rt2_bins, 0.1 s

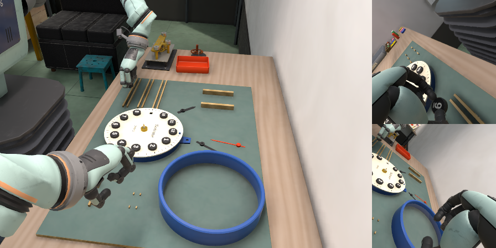R 490 -309 172, 15 27 -95, 45 84 31, 17, tips 14 18 90, 14 60 92, 5 37 62. L 366 165 71, 0 0 -100, 12 99 0, 10, tips 14 -23 91, 15 -53 92, 5 -37 56. Base. Camera 621 -597 520, -8 79 -60, 99 12 3

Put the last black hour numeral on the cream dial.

0 128 128 128 128 128 128 201 128 128 128 128 128 128 128 128 128 133 123 128 127 129 88 255 128 128 128 128 128 128 128 128 128 128 128 128
